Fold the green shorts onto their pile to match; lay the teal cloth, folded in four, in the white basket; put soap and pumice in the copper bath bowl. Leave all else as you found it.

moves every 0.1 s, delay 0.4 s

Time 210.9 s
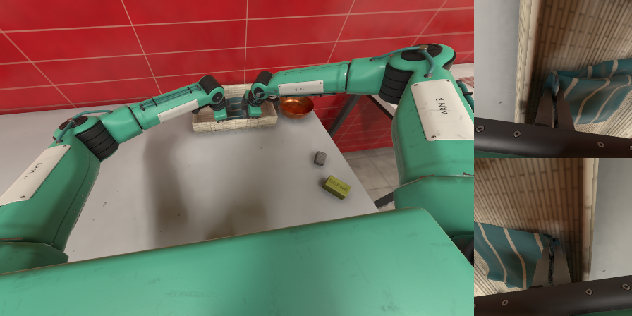C555 R510632398473592527516532407004e598547335 L489632394517593534484469594004e408578316 E491554

hold
R500496501 L500495501e503495502
R499491502501501500500 L499491503501501501500
R499488504 L498488505
R499488504502501500500 L498488505501501500500
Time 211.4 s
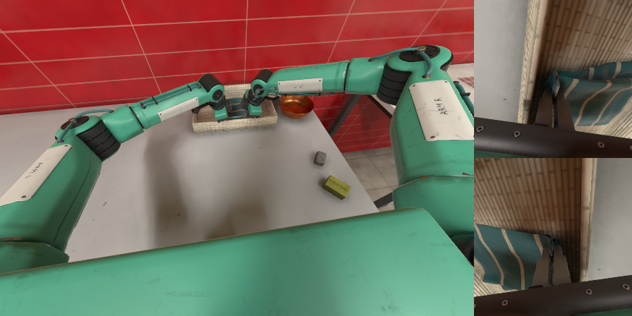C555 R510632397474594523518528406004e597548335 L489632393517594530483473595004e409578316 E491554

R499488504502501500500 L499487505502501500500
R499487504502502501500 L499487505502501501500
R499486504 L498487505502501501500
R499486505501501501500 L498486505502501501500
R498486506502501500500 L498486506502501501500
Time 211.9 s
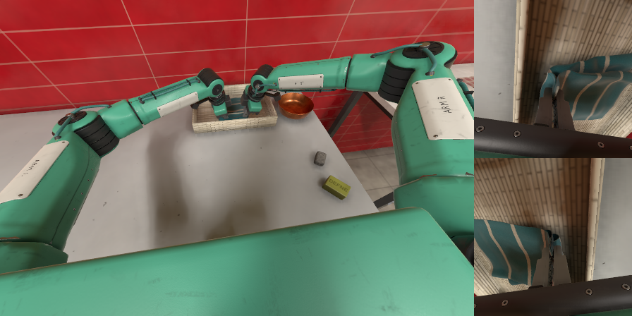C555 R510627399474593525516530406004e597546335 L489627396517593532484471594004e410575317 E491554

R498485506502502500500 L498486506502501501500
R498484506502502501500 L498485507502501500500
R498483507502501501500 L498483508502501500500
R499482507503500500500e495492501 L498481508502501501500
R499480507503500500500 L499480507502501501500
